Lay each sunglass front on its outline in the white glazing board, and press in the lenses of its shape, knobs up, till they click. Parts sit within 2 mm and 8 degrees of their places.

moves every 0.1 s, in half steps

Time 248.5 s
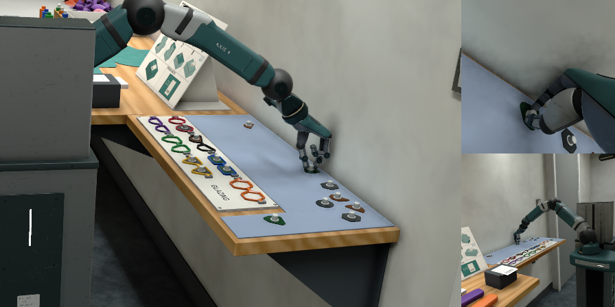C519 R567657703504600501597496522002t515534624i516558626m506544572e459570674

R498482499m500500497
R496470500
R490464497t502509498m500500497
R473470491
R455482482m500500497
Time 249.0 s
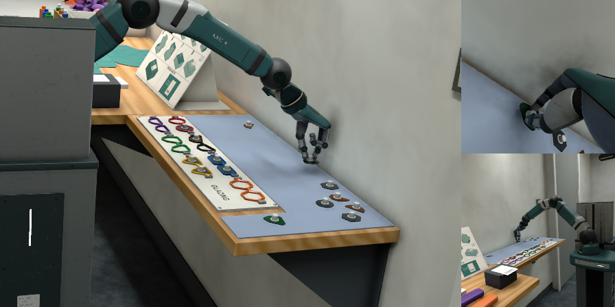C519 R564651702504600501597496522002t515534625i516558626m506544568e455566673

R434490474500502500500
R417496467m500500497
R405498464500502500500
R403500463500504500500
R403500463
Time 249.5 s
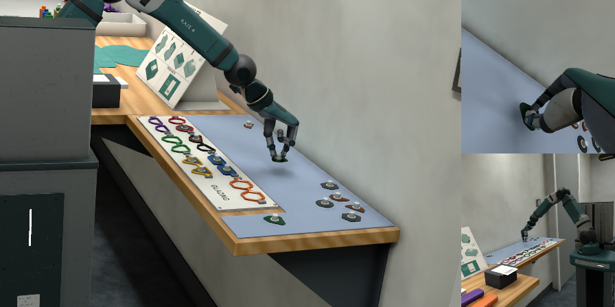C519 R542649693505600501598495520002t515534625i516558626m506544565e438553668

R403500463499504502500
R401500462499504502500
R402500460499504502500
R404500461499504502500
R406500463499506502500
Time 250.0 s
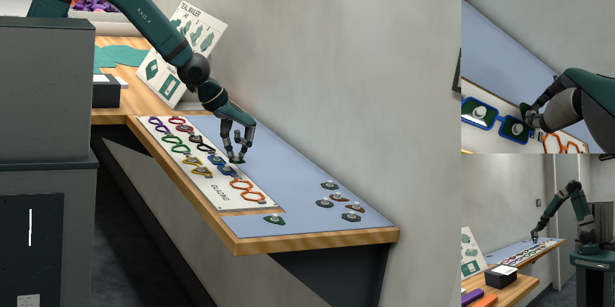C519 R516649683505600501598495516002t515534625i516558626m506544564e418544663

R416498466
R429498471499504502500
R450500479501504503500
R470502487
R487500495
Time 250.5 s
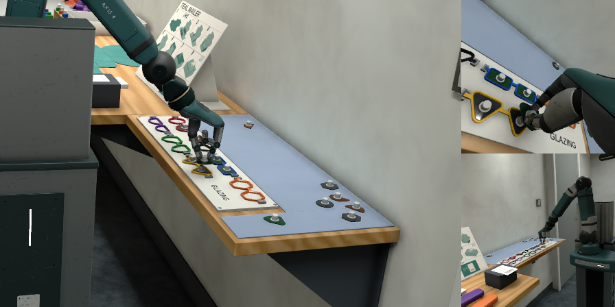C519 R500649677505600501599495513002t515534625i516558626m506544564e403541661

hold
hold
R501500498500500500500
B501500500
R500500500 B508500500
B522500500
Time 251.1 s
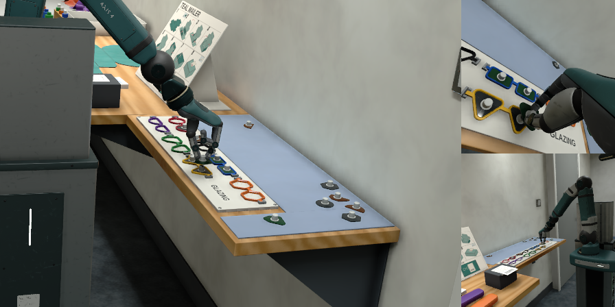C519 R499649677504600501599495513002t515534625i516558626m506544564e402541662

B537500500
B549500500
B556500500
B558500500
B555500500
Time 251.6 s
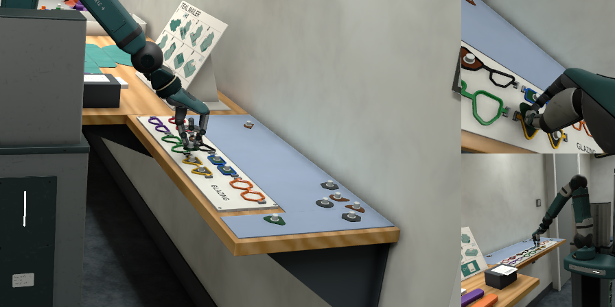C519 R490649702505600501599495513002t515534625i516558626m506544564e393541685

B547500500
B535500500
B520500500
hold
hold
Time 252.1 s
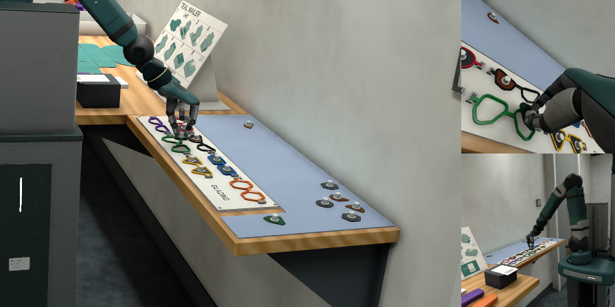C519 R484649717505600500599495513002t515534625i516558626m506544564e387541700

hold
hold
hold
hold
R499504495501502498500
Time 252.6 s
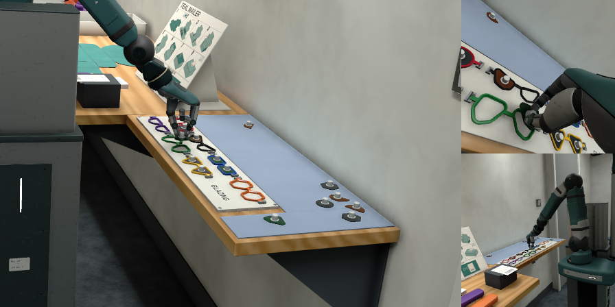C519 R484649716505600501599495512002t515534625i516558626m506544564e387541700

R497510489502504497500
R497520489502504497500
R500526493
R500524496
R499518497500500500500
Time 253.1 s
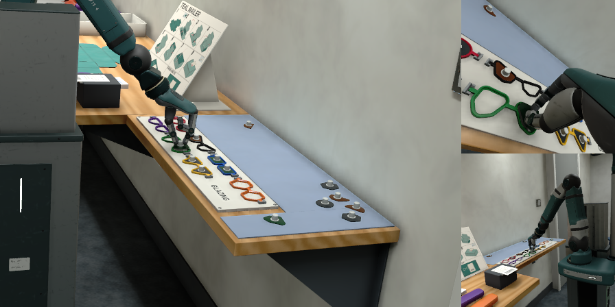C519 R484655714507600501599493510002t515534625i516558626m506544564e390541700

R500510500
Rt501507498i501493498m500500499
Rt500502499i500498499
R500500500t500499500i500501500m500500501
Rt500497500i500503500m500500501
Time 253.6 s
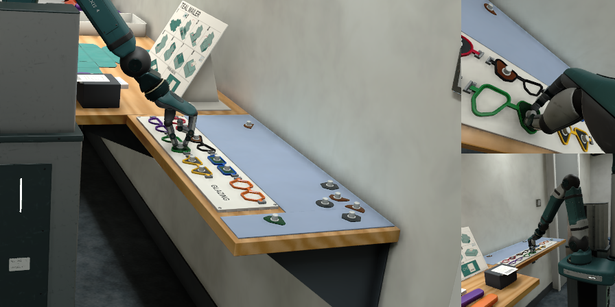C519 R484655714507600501599493510004t515533625i516559626m507544564e392541700

Rt500495500i499505500
Rt500492499i499509499m500499503
Rt500495499i499506499m500499505
Rt500498500m500500504
Rt500501500m500501504
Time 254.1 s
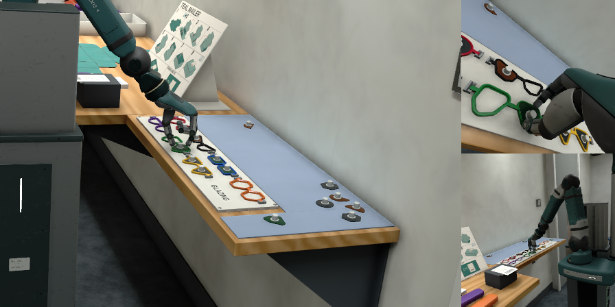C519 R484655714507600501599493510014t515526624i515567625m507544569e392541700

R500494500i500499500m500501503
R500486500
R504482500m500500502
R512480500
R522488499m499500502
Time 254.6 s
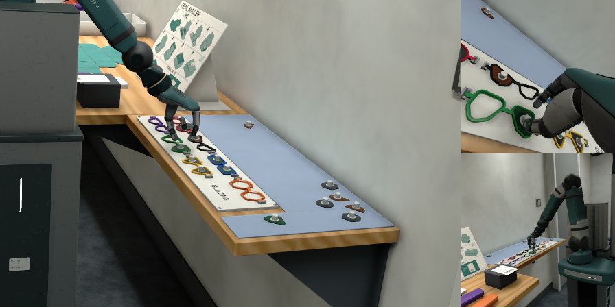C519 R486652714507600501599493510012t515528624i515566625m507544572e390541700

R524496498500502500500
R519502500
R509504501m500499501
R502508501
R500512500
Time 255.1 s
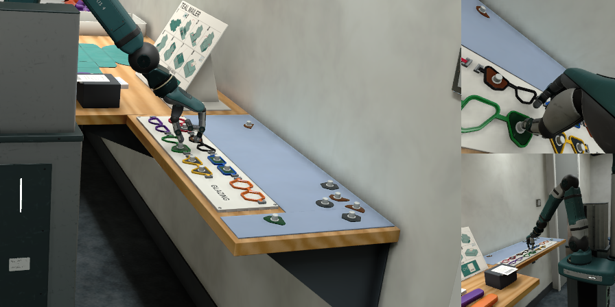C519 R489653714507600501599493509012t515528624i515566625m506543574e393542700

R500516500
R500520500
R500524500
R500526500
Rt500499501
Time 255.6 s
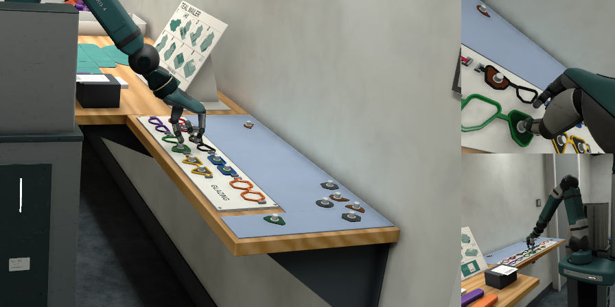C519 R489653714506600502599494509011t514528624i515566625m506543574e395542701

hold
hold
R501518498
R501512498
R499504497t501499501
R500494500t501499501
